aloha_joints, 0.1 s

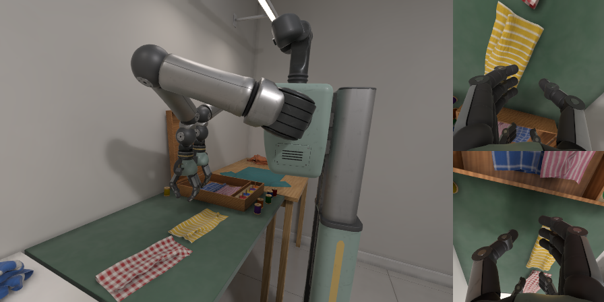R joints 108 28 -116 117 -68 6 -9, 450 -114 119, 0 0 -100, -99 -11 0, 35, tips 0 -27 145, 23 25 147, 0 26 146, -23 26 146. L joints 109 16 -116 114 -64 9 13, 434 44 117, -1 0 -100, 99 11 -1, 35, tips 0 27 145, 23 -25 146, 0 -26 147, -23 -26 147. Torso joints 730. Base. Camera 60 796 437, 27 -95 -16, -96 -28 5
[1.904, 0.276, -2.022, 1.991, -1.116, 0.156, 0.220, 0.28, 0.000, 0.027, 0.145, 0.023, -0.025, 0.146, 0.000, -0.026, 0.147, -0.023, -0.026, 0.147, 1.889, 0.481, -2.017, 2.044, -1.181, 0.113, -0.155, 0.28, 0.000, -0.027, 0.145, 0.023, 0.025, 0.147, 0.000, 0.026, 0.146, -0.023, 0.026, 0.146, 0.730, 0.000, 0.000, 0.000]

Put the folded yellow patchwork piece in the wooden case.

[1.900, 0.326, -2.062, 2.016, -1.096, 0.129, 0.080, 0.29, 0.000, 0.028, 0.145, 0.023, -0.026, 0.146, 0.000, -0.026, 0.147, -0.023, -0.026, 0.147, 1.850, 0.438, -1.996, 2.070, -1.184, 0.075, 0.020, 0.28, 0.000, -0.028, 0.145, 0.023, 0.026, 0.147, 0.000, 0.026, 0.146, -0.023, 0.026, 0.146, 0.730, 0.000, 0.000, 0.000]
